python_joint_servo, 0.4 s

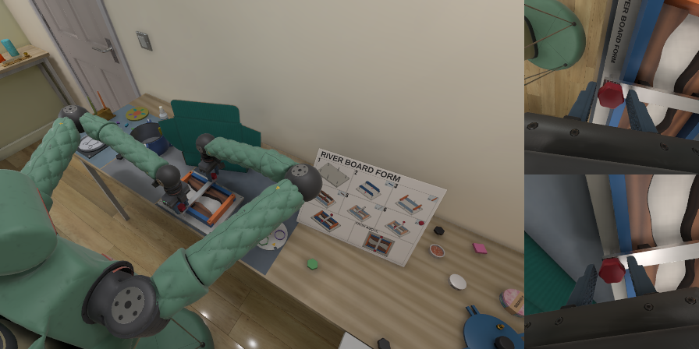R joints 103 34 -109 111 -85 75 -7, 709 -65 88, 0 0 -100, -99 15 0, 45. L joints 96 28 -101 132 -92 81 2, 498 -21 87, 0 0 -100, 98 -19 0, 45. Torso joints 659. Base. Camera 22 -593 1039, 61 25 -75, 36 -93 -1
right.servo_j([1.794, 0.601, -1.910, 1.936, -1.483, 1.303, -0.124])
right.gripper.move(0.045)
left.servo_j([1.673, 0.497, -1.757, 2.303, -1.607, 1.410, 0.037])
left.gripper.move(0.045)
torso.move(0.659)
base.move(0.000, 0.000, 0.000)

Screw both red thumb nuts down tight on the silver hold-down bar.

right.servo_j([1.776, 0.605, -1.889, 1.934, -1.494, 1.319, -0.990])
left.servo_j([1.670, 0.498, -1.755, 2.303, -1.608, 1.413, 0.929])
